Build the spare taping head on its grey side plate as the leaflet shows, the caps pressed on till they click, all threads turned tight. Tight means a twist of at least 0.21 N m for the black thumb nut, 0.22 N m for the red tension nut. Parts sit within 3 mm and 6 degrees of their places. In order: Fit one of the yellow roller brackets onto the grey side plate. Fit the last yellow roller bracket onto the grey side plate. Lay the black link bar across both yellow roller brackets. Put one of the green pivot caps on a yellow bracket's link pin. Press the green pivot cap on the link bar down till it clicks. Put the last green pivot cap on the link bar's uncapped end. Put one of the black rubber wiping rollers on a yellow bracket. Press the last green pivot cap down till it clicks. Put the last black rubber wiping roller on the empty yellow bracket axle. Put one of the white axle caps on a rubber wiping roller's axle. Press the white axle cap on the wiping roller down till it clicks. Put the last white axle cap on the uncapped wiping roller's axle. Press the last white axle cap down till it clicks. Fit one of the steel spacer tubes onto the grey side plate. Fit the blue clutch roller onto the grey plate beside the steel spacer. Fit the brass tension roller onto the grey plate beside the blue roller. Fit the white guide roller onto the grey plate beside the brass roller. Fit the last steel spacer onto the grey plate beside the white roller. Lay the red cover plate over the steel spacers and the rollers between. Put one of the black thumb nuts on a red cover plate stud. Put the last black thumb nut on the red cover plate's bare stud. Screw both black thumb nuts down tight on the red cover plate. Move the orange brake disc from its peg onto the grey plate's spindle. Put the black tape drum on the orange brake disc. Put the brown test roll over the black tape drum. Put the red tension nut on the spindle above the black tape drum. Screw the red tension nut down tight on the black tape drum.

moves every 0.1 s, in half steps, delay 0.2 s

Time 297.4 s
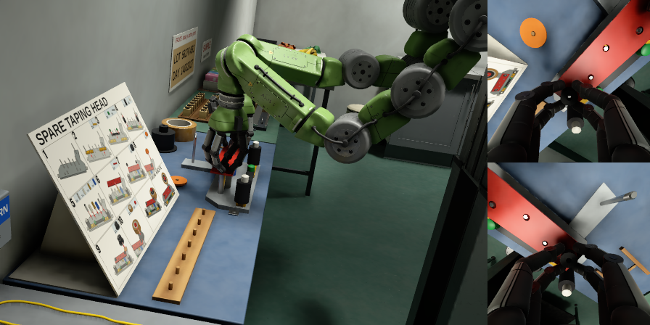C520 R506607577500600500443500582010t518488647i518514646m482513646r482488647e584546582 L501607533500600500584500555007t519511647i518487646m482488647r482513646e568572505

R502498500500506500500t500501500i500495500m500495500r500506500 L504498499500508500500i500505500m500501499r500495500
R502498500500544500500i500495500m500499500 L502500500500546500500t500496498i500503498m500505497r500496498
R502500502500586500500i500495500m500500499 L502500500500586500500t499492495i500511494m500512494r500490494
R502500500500606500500t500505498i500496498m500494497r500506497 L502498500500604500500t499490494i500514493m500515493r500486493
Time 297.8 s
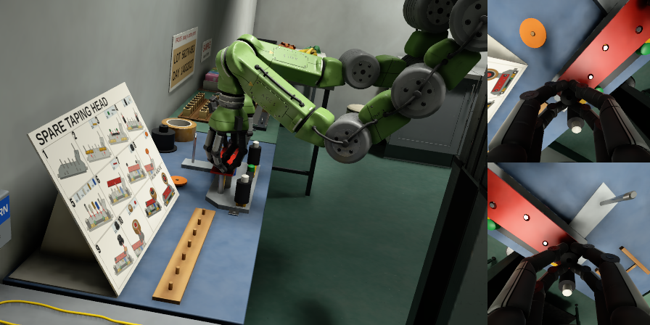C520 R506607577500600500445500583002t518492647i518510647m482509647r482492648e584546582 L501607533500600500585500553000t519506648i518492647m482491648r482509647e568572505

R502500500500610500500t500510496i500490495m500486494r500513494 L502496500500608500500t499489494i500516492m500515493r500485493
R502500500500610500500t500515493i500484491m500480491r500519489 L502496500500608500500t500488494i500517491m500515492r500484492
R502498502500610500500t500515493i500482490m500479490r500521489 L502496500500608500500t500487493i500519490m500517491r500482491
R502498500500608500500t500513493i500483491 L502496500500608502500
